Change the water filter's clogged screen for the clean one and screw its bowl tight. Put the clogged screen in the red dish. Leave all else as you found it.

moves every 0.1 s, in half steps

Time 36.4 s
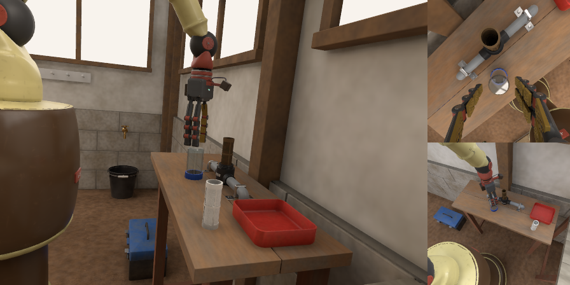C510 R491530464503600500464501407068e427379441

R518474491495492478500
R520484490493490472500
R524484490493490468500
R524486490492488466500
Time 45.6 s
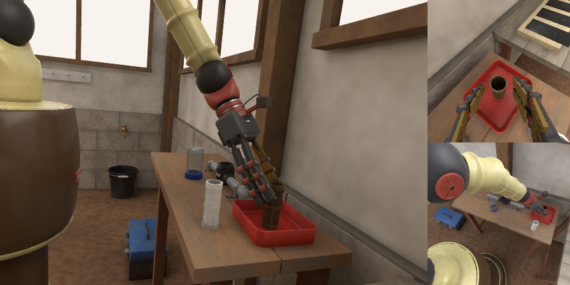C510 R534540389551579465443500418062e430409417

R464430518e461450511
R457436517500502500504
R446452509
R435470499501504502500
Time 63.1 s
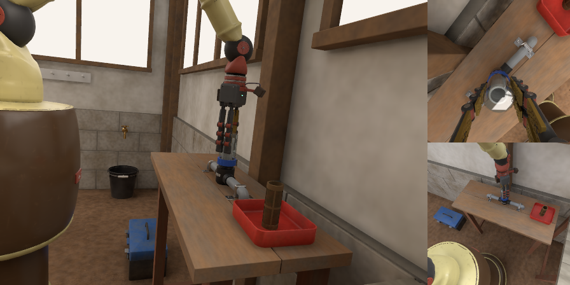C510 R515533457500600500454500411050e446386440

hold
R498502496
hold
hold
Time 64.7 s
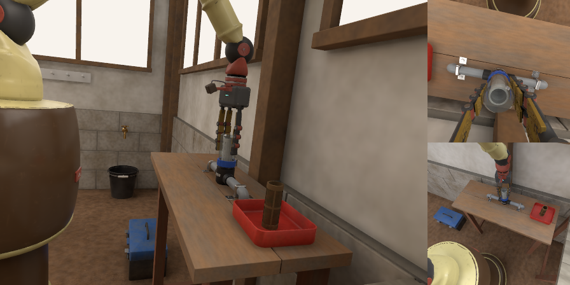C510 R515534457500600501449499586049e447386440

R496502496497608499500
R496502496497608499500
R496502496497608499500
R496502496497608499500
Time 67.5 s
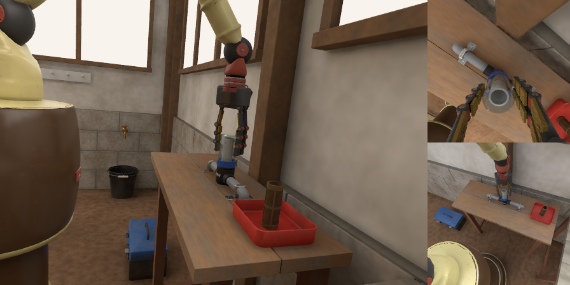C510 R515534457501600500583499444061e446386440

R496500497501420502500
R498500496501398502500
R499498498500394500500
R497498499500394500500
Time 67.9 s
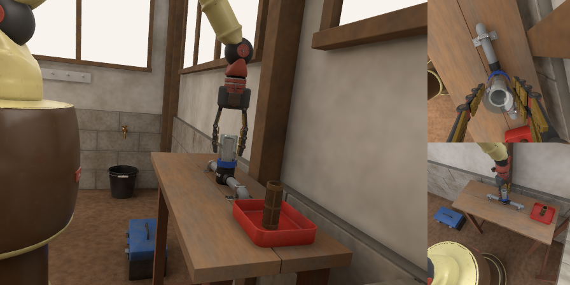C510 R515535457500600500600500509061e447387440

R496498497500394500500
R498496496500394500500
R499496498500394500500
R499496498501394502500
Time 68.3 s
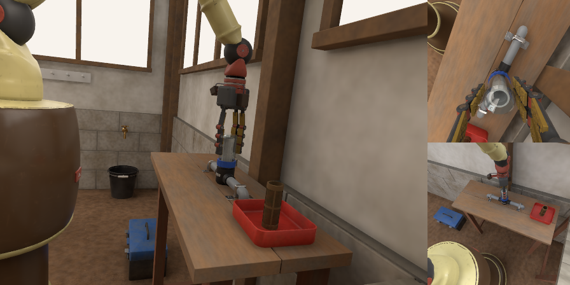C510 R515535457500600500570500571061e446387440

R499496498501394502500
R498496496500394500500
R498498496500392500500
R499498498500392500500
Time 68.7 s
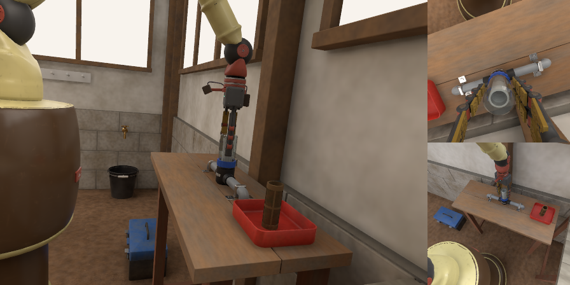C510 R515535457500600500487500599061e446387440

R499496498500394500500
R499496498500394500500
R498496496501394502500
R499496498501394502500
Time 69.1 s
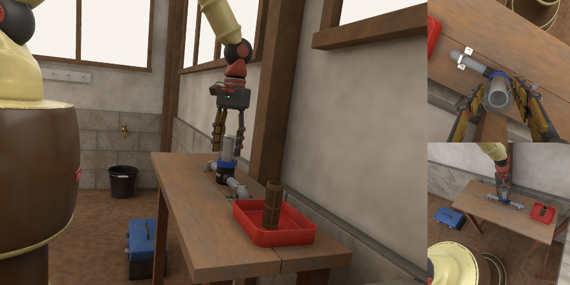C510 R515535457500600499425500567061e446387440

R499498498502394499500
R497498499502394499500
R496496497500394500500
R499496498500394500500
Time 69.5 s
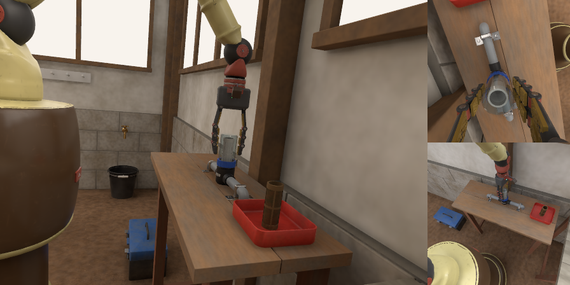C510 R515535457500600500402500483061e446387440

R499496498500394500500
R499496498500394500500
R499496498501396502500
R496498497501430502500
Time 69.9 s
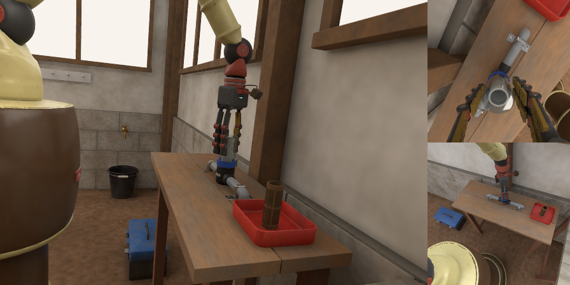C510 R515535457500600500444500417061e446388440

R496498497502472499500
hold
R498496496500500500472
R499498498
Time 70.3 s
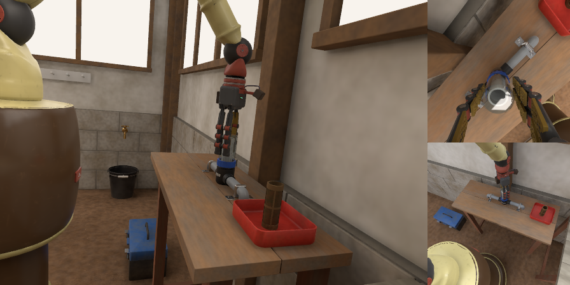C510 R515535457500600500455500411061e446387440

hold
hold
hold
hold
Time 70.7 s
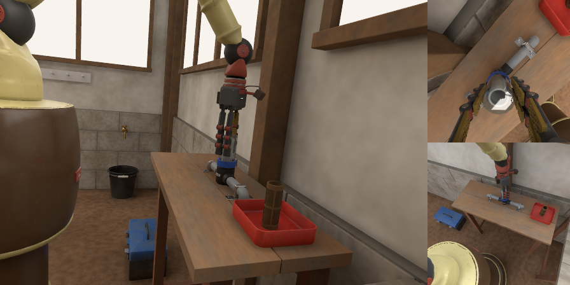C510 R515535457500600500455500411051e446388440

hold
hold
hold
hold
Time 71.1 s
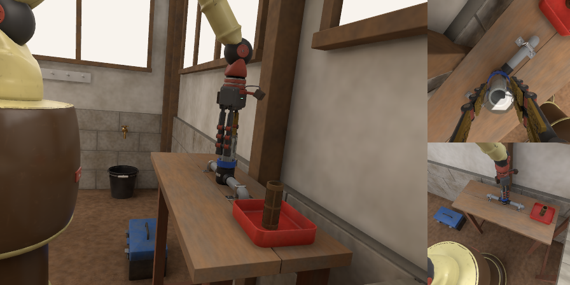C510 R515535457500600500455500411050e446388440

R498496496500504500500
R498496496500536500500
R498496496500578500500
R497496495500602500500
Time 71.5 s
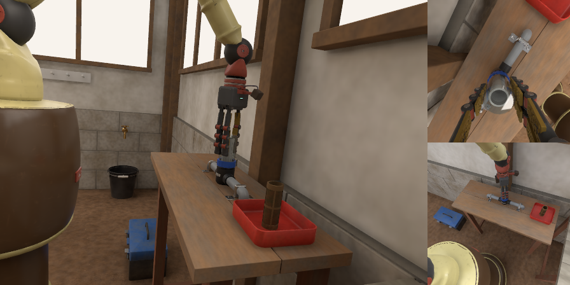C510 R515535457500600500431500427050e446388440

R497496495500608500500
R496496496499608498500
R496496496499608498500
R496498496500608500500
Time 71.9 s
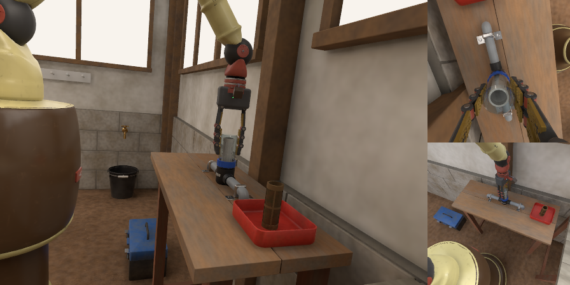C510 R515535457500600500400500499050e446388440

R496498496500608500500
R496498496499608498500
R496498496499608498500
R496498496497608499500
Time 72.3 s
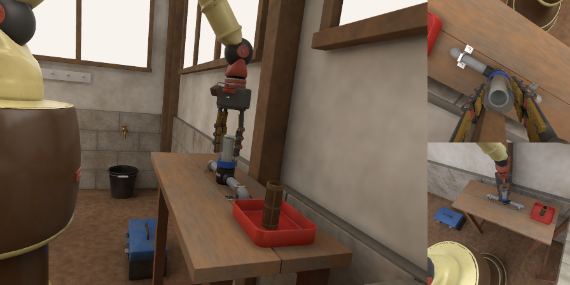C510 R515535457500600500424500564050e446388440

R496498496497608499500
R496498496497608499500
R496498496497608499500
R496498497497608499500
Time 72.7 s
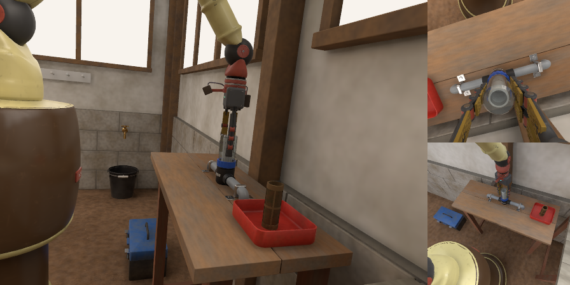C510 R515535457500600501494499600050e446388439

R496498497498606501500
R496498497498606501500
R496498497498608501500
R496498497498608501500
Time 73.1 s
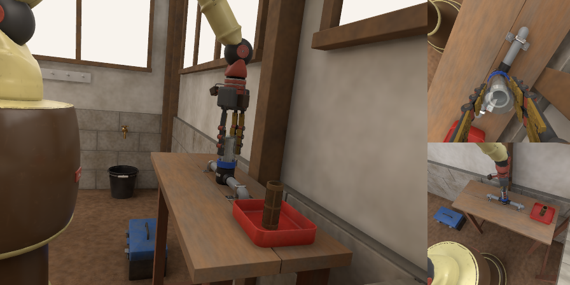C510 R515535457500600501575499567050e446388439

R496498497498608501500
R496498497498608501500
R496498497498606501500
R496498497498606501500
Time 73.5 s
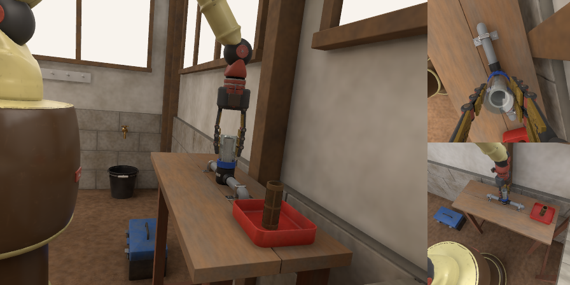C510 R515535457501600501600499492050e446388439

R496498497498604501500
R496498497499570503500
R496498497499528503500
hold
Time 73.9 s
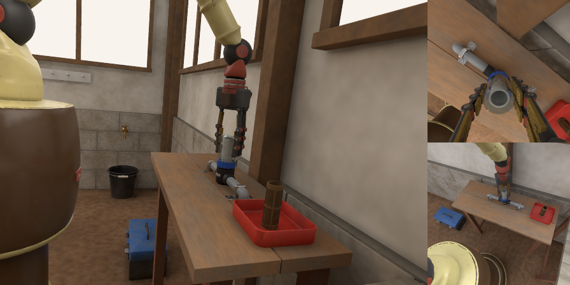C510 R515535457501600500583500444050e446388440

hold
R496498497501500502511
hold
hold
hold
